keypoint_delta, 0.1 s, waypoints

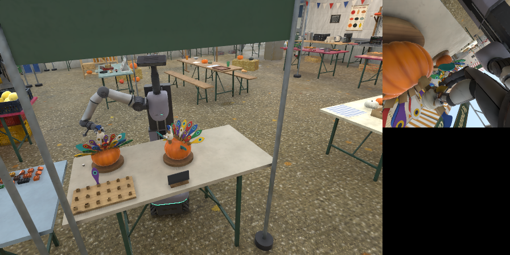R -718 730 1478, 45 7 -89, 85 25 45, 8, tips 12 27 104, 20 48 106, 5 46 105, -9 36 48. Base. Camera 936, -2 43 90, 100 5 0

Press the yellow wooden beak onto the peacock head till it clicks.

R503500494509501504495497497t501507498i498494498m500497499r500499500 B500499500
